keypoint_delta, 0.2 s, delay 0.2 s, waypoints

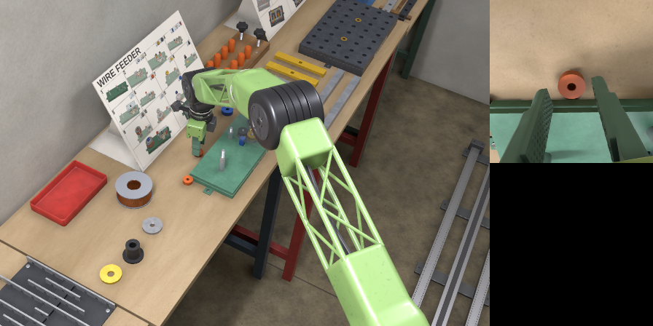R -14 1324 1308, 0 100 0, 24 0 97, 41. Base. Camera 1352, 7 72 69, 100 -9 0

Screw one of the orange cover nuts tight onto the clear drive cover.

R500515500499501501501501501 B500499500
